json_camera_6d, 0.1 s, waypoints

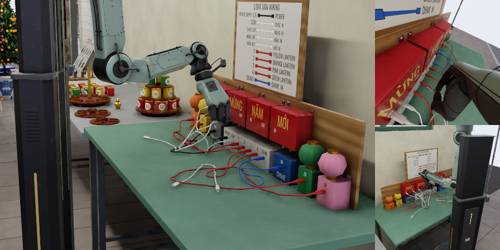R 123 -8 1822, 13 88 46, 37 38 -85, 0, tips 22 44 129, 25 65 132, 9 55 75, -14 52 67. Base. Camera 546, 2 -97 -23
{"arm": {"position": [0.123, -0.008, 1.822], "rotation": [0.921, -0.278, 0.273, 0.367, 0.385, -0.847], "gripper": 0.000, "thumb": [0.022, 0.044, 0.129], "index": [0.025, 0.065, 0.132], "middle": [0.009, 0.055, 0.075], "ring": [-0.014, 0.052, 0.067]}, "base": [0.000, 0.000, 0.000]}

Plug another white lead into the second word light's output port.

{"arm": {"position": [0.121, -0.008, 1.822], "rotation": [0.919, -0.281, 0.277, 0.373, 0.386, -0.844], "gripper": 0.000, "thumb": [0.024, 0.054, 0.123], "index": [0.027, 0.054, 0.124], "middle": [0.009, 0.055, 0.074], "ring": [-0.014, 0.052, 0.067]}, "base": [0.000, 0.000, 0.000]}
